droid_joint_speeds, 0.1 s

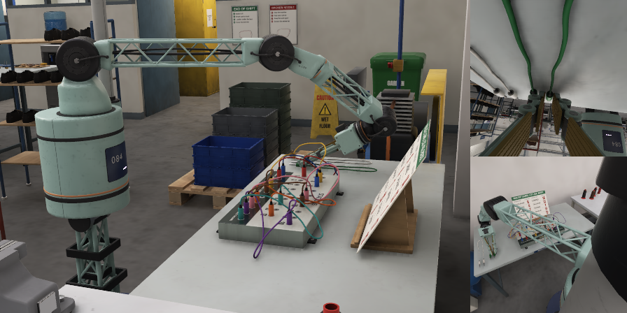R joints -26 87 42 24 107 21, 679 456 25, -87 2 -50, -2 -100 0, 17. Torso joints 235. Base. Camera 1190 -1620 633, -35 90 -26, 94 35 -4

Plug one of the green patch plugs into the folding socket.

[0.00, 0.00, 0.00, 0.00, 0.00, 0.00, 1.00, 0.000, 0.000, 0.000, 0.00]
